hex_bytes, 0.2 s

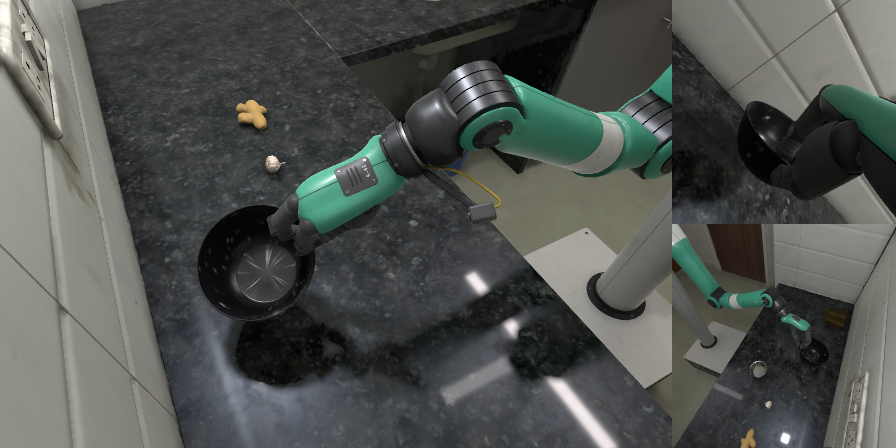R -48 471 360, -38 90 22, -85 -25 -46, 0, tips 23 47 154, 30 64 155, 5 67 154. Camera 615, -2 77 63, 100 2 0

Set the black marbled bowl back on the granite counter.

94E9768557239518B0FFF80080080080481480D80C804805
